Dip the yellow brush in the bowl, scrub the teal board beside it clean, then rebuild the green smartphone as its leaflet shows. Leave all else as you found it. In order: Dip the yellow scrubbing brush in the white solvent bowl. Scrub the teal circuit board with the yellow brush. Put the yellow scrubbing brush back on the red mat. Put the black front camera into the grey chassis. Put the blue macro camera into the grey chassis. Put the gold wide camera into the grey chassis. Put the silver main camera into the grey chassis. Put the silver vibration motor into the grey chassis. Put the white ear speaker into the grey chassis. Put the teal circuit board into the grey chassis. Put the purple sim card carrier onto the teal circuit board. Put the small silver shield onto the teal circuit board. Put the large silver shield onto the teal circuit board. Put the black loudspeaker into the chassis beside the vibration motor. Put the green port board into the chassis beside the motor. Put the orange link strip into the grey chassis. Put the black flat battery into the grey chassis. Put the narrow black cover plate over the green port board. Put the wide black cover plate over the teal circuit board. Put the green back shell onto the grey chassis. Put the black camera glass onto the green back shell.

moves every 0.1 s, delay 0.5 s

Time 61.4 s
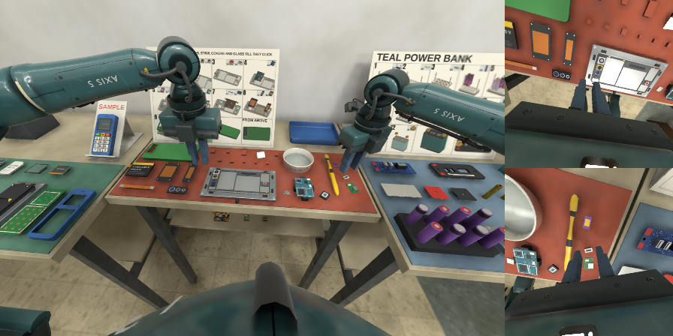C543 R564589340500600499593501536027e610539281 L462575332499600499600501491013e397528298

L447491502
L447491502500500500500
L450492502
L458494502500500500500
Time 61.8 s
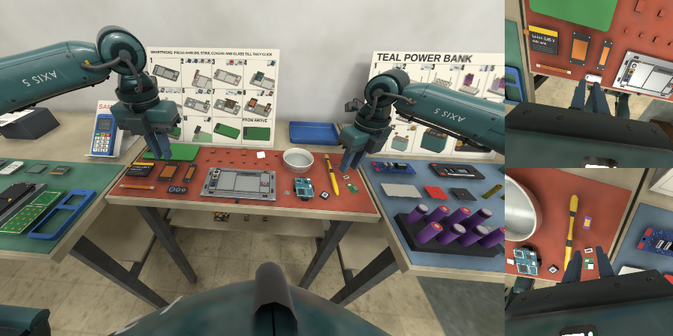C542 R566589345500600499593501537027e613539287 L443571336500600499600500493013e387529289

L469495501
L483497501
hold
L499500500
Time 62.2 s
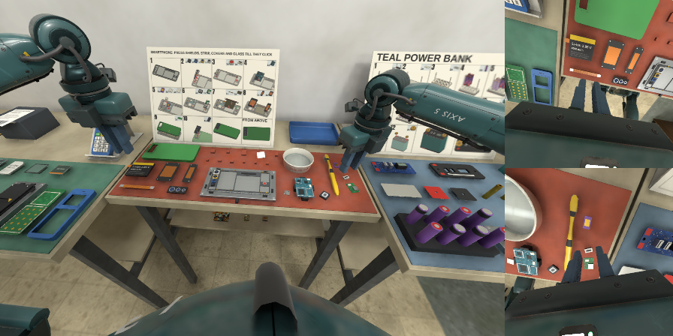C543 R564589340499600499594501535027e610539281 L419568334500600499600499491013e376531276

hold
hold
hold
hold
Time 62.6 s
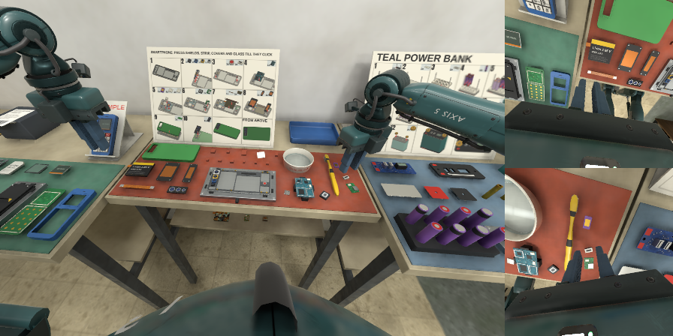C543 R564589340500600499594501535027e610539281 L410566335501600499600499491013e374532273

hold
R499506500500500500495
R498513500500501500500
R499516499
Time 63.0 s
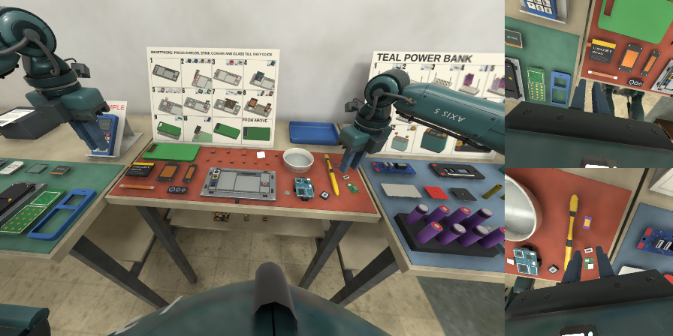C543 R564589340500600499594501535027e610539281 L410566335500600499600500491013e374532273

R500514499
R500509500
R500504500500500500495
R500500500
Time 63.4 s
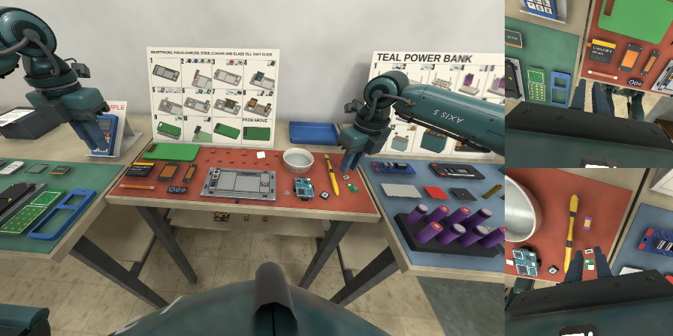C543 R564592340499600499594501535022e610540281 L410566335500600499600500491013e374532273

R500500500500500500497
hold
R500500500
hold
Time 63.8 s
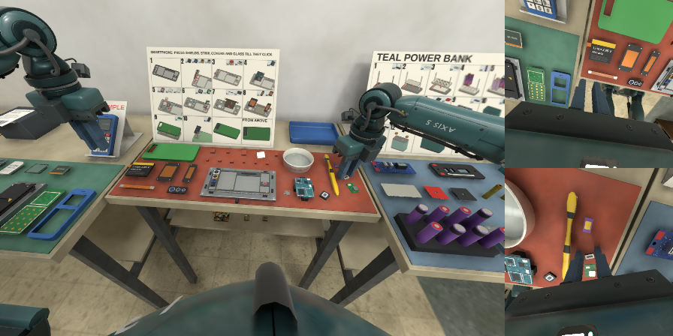C542 R565595345499600499593501536017e613541287 L412566337500600499600500493013e377531275

hold
R500486500
R498473500
R489469499500501500500 L500500500
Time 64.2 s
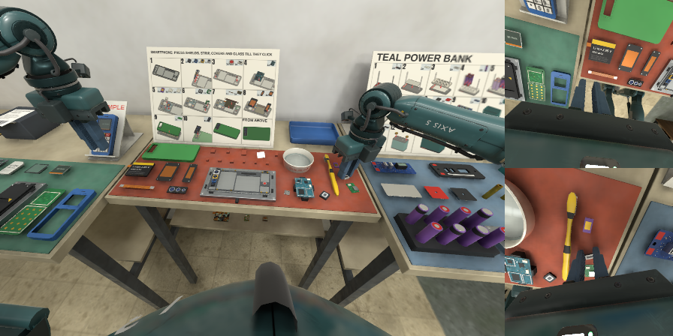C542 R565595345500600499593501536016e613541287 L412566337500600499600500493013e377531275

R477475497500503500500e490486509
R461485495500505500500
R449495493500507500500
R442500492499508500500
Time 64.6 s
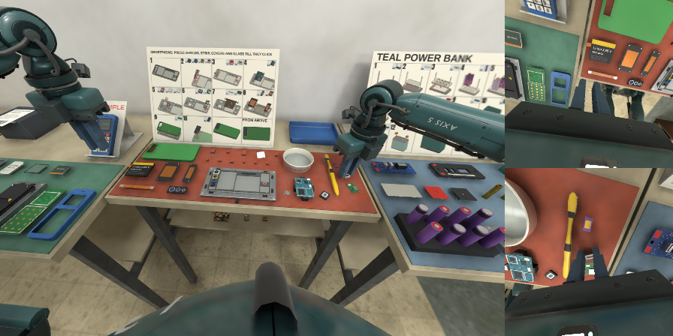C542 R565590345499600499593501536016e613539287 L412566337500600499600500493013e377531275

R441500493500508500500
R442500493500508500500
R442500493500508501500
R443500492500508501500
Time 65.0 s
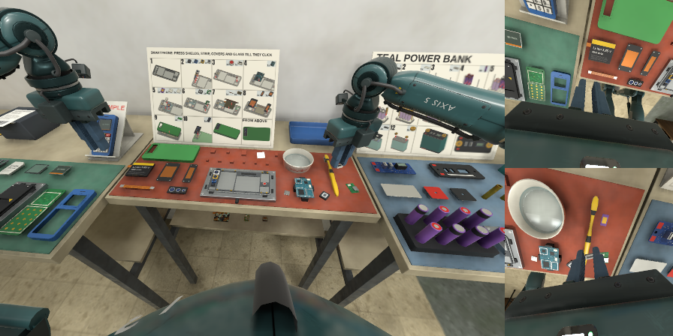C542 R551584343500600499595501530016e607536292 L412566337500600499600500493013e377531275

R443500492500508500500
R442500493500508500500
R441500493500508500500
R442500493501508500500
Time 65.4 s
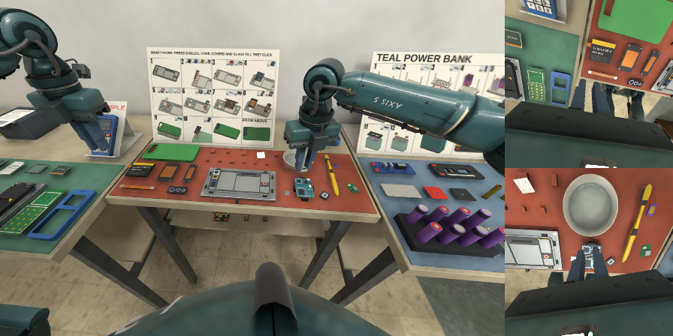C543 R525584335500600498599500517016e589536296 L410567335500600499600500491013e374532273

R444500492501508500500
R446500493501507501500
R450501493500507501500
R463505495500505501500
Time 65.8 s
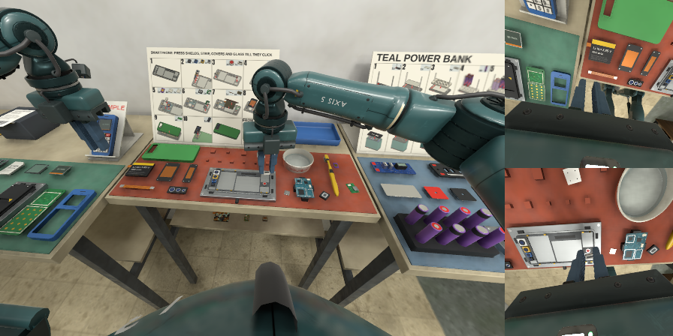C542 R503584336500600498600500507016e572535307 L412566337500600499600500493013e377531275

R476509497500503500500
R489515499
R496517500
R500513500
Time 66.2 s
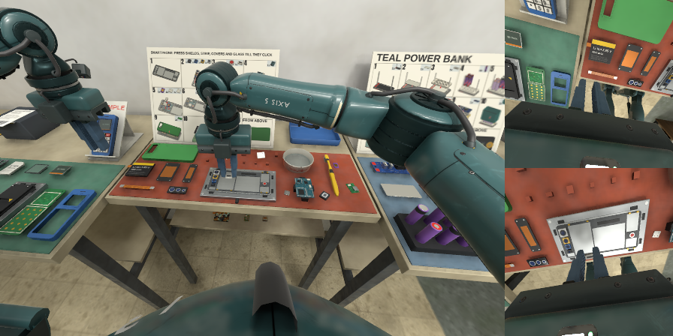C543 R479584329500600499600500494016e549534303 L410567335500600499600500491013e374532273

hold
hold
hold
hold
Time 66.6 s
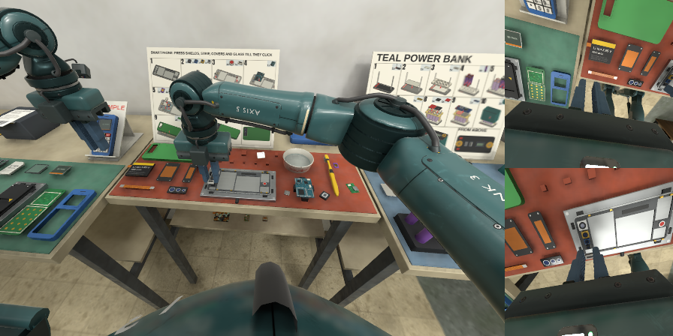C543 R472589328500600498600500491016e543537302 L410567335500600499600500491013e374532273

hold
hold
R500502500
R500504499
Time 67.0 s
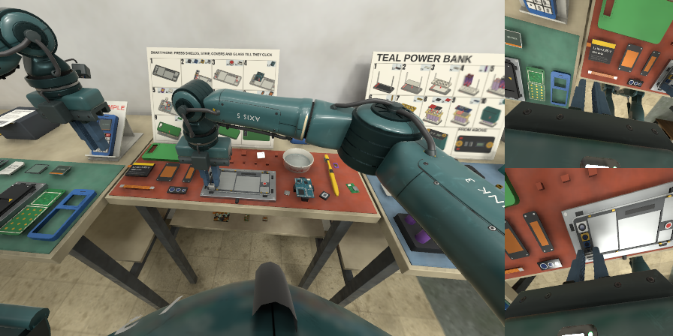C543 R472591328500600498600500492016e543538302 L410567335500600499600500491013e374532273

R500506499
R500505500
R500503500
hold
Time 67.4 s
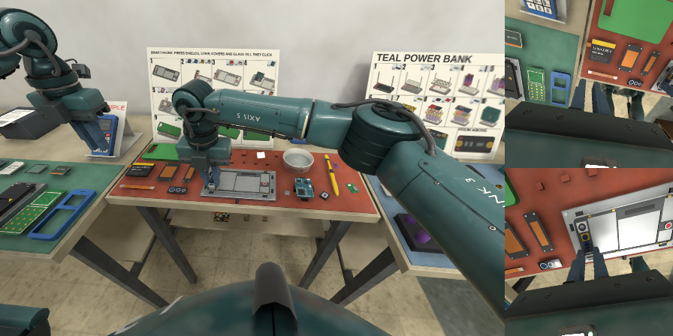C543 R472591328500600499600500492016e543538302 L410567335500600499600500491013e374532273

hold
hold
hold
hold
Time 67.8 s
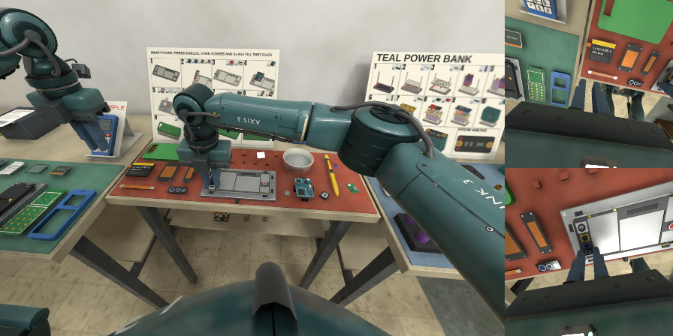C542 R474592331500600499600500493016e546538307 L412566337500600499600500493013e377531275

hold
R500500500500500500504
hold
hold
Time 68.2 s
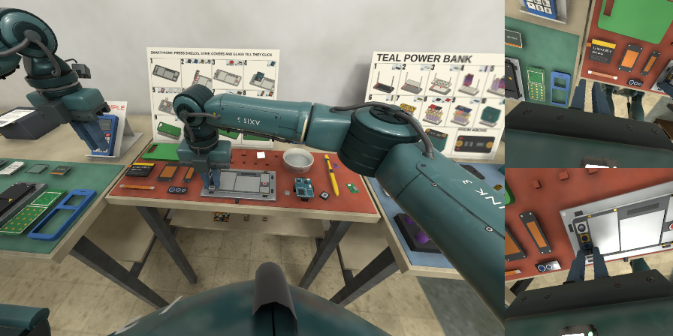C543 R472593328500600499600500492016e543539302 L410567335500600499600500491013e374532273

hold
hold
hold
R500488500
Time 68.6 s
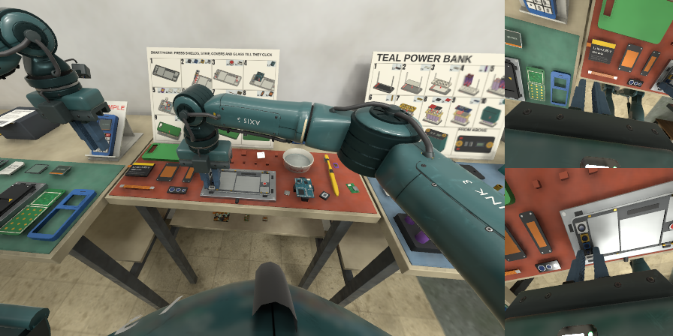C543 R472593328500600499600500492020e543539302 L410567335500600499600500491013e374532273

R501475500 L502501500
R508469499 L514502499
R519472499 L528504498e505496508
R535479498 L543507497
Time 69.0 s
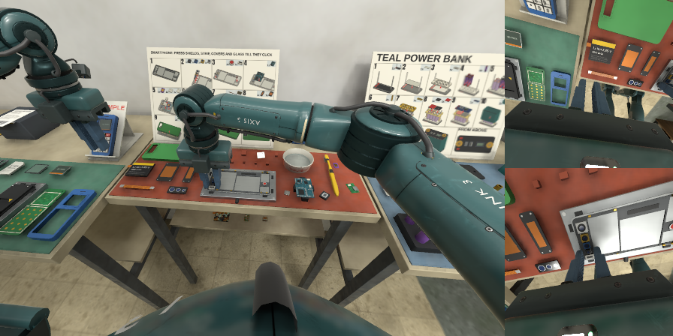C543 R472593328500600499600500492020e543539302 L410567335500600499600500491013e374532273

R546486497 L551508495
R552489496 L555509495
R554489496 L556509495
R555489496 L557509495e524496528
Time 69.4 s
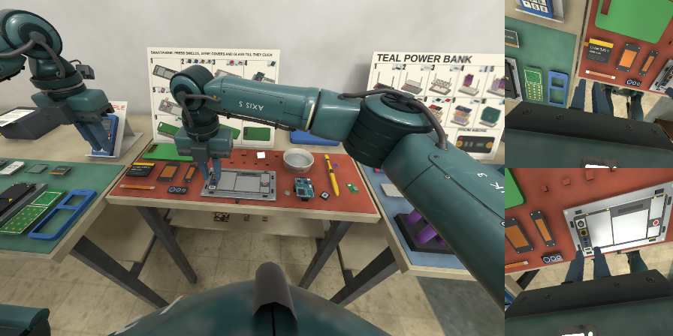C543 R476582327500600499600500492020e547533303 L416568334500600499600500491013e375531275

R553490496 L556509495500500499500e526495527
R553490496e548495485 L555509495e529496527
R554489496 L555509495e533497528
R554489496 L556509495
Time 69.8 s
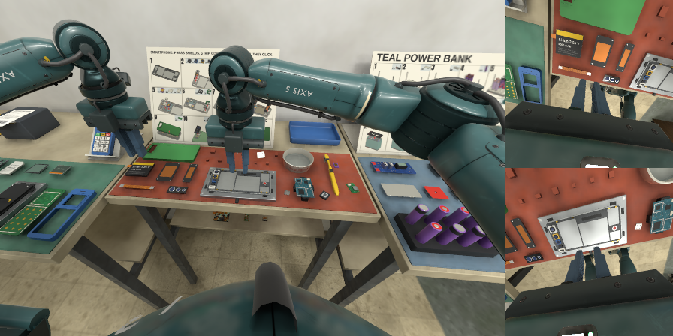C543 R496576326500600499600500492020e567531302 L438571332500600499600500491013e382530285

R553489496 L555509495
R554489496 L555509495
R554489496 L556509495
R554489496e537491468 L557509495
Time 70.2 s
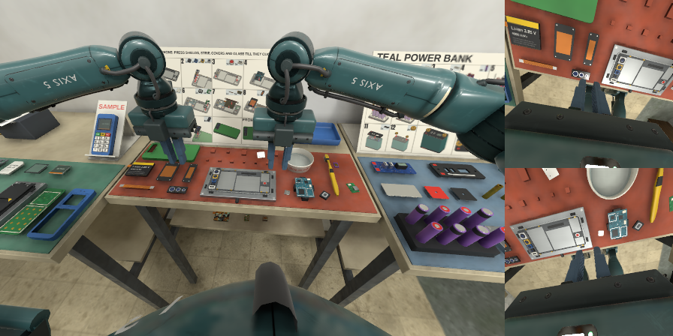C543 R519572324500600499600500492020e587529296 L461575330500600499600500491013e395528297

R554490496e533489467 L556509495
R554489496 L555509495
R554489495 L556509495e552500509
R552489496 L555509495e551500505
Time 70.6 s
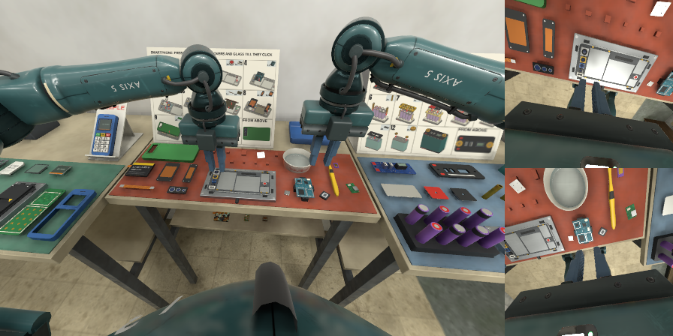C543 R541567323500600499600500492020e604530286 L484579328500600498600500491013e412529307

R552489496500500500500 L555509495
R543492497 L551509495
R533494498 L545509496
R517497499 L531511498
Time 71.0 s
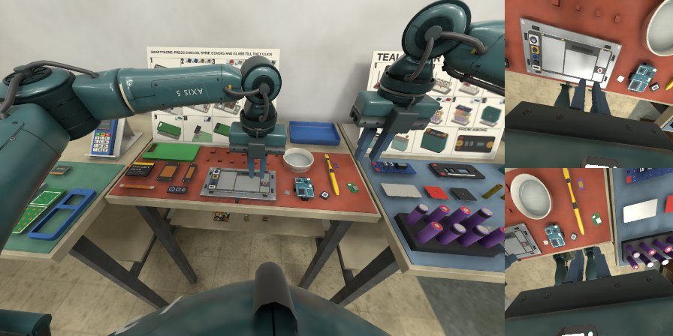C543 R563563321500600499600500492020e617527272 L507582326500600498600500491013e434529312

R506498500 L518513499
R500500500 L507510500
hold
L500500500
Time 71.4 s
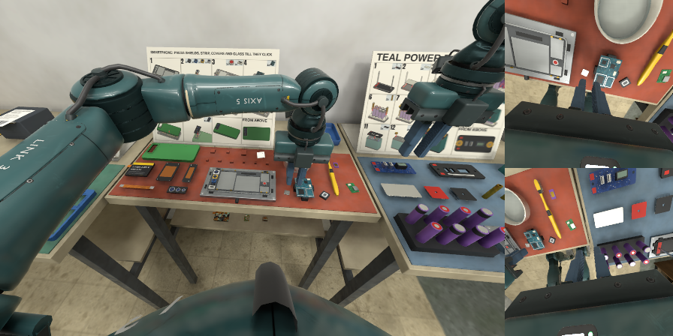C542 R583559325499600499600501494020e627528269 L530586328500600498600500493013e457530315

R500500500
hold
hold
hold
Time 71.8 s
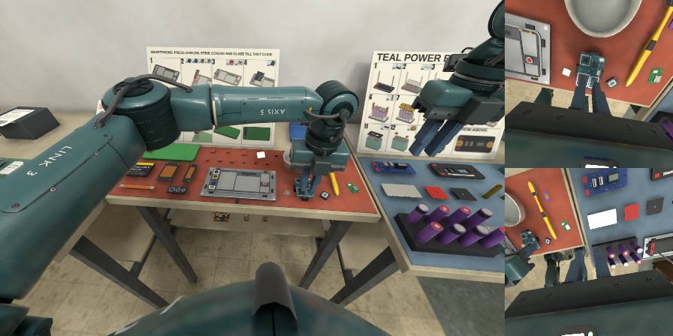C543 R583559319500600499600500492020e624529261 L533590323500600499600500491013e459533311

hold
L500504500500500500496
L500507500
L500510500
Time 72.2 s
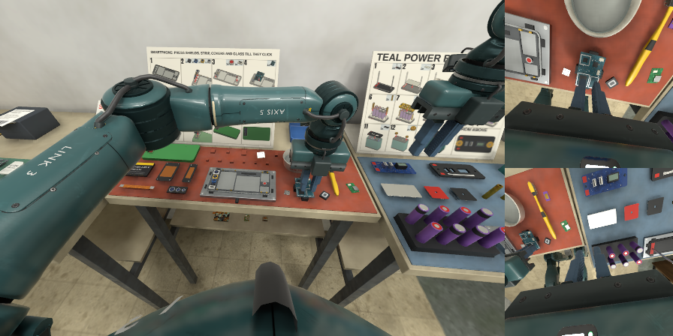C542 R585558325500600499600500494020e627528268 L535589328500600499600500493013e462532314

L500509500
hold
hold
hold
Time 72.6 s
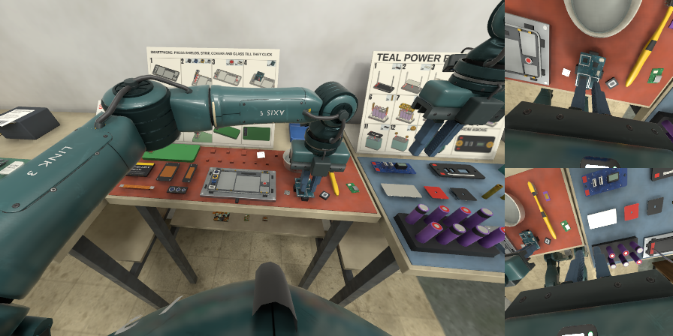C543 R583559319500600499600500492020e624529262 L533591323500600499600500491008e459533311

L500501500500500500492
hold
hold
hold
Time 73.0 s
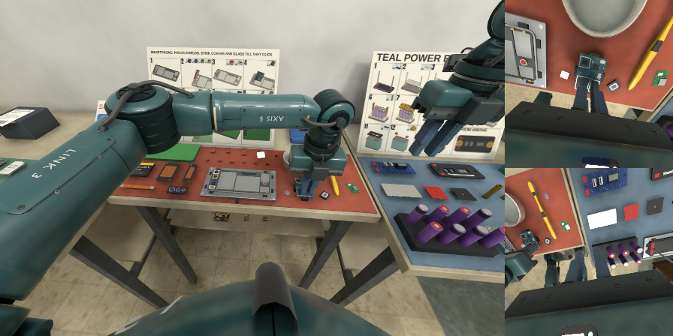C543 R583559319500600499600500492020e624529262 L533593323500600499600500491008e459535311

hold
hold
L500498500
L499494500
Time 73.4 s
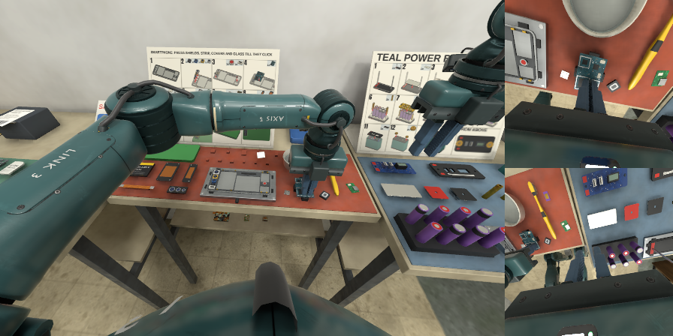C543 R583559319500600499600500492020e624529262 L533593323500600499600500491003e459534311

L496486501
L490481501
L476486503
L462494504
